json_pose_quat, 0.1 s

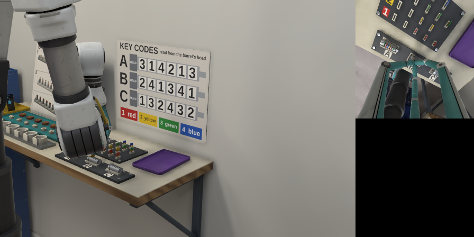R 377 35 48, 0 0 -100, -6 -100 0, 0, tips 0 -7 199, 5 3 199, -5 3 199. Camera -488 -880 524, 79 55 -28, 58 -81 3
{"arm": {"position": [0.377, 0.035, 0.048], "rotation": [0.000, 1.000, -0.030, 0.000], "gripper": 0.000, "thumb": [0.000, -0.007, 0.199], "index": [0.005, 0.003, 0.199], "middle": [-0.005, 0.003, 0.199]}}

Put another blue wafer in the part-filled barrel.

{"arm": {"position": [0.377, 0.034, 0.044], "thumb": [0.000, 0.000, 0.197], "index": [0.001, -0.004, 0.196], "middle": [0.000, -0.004, 0.196]}}
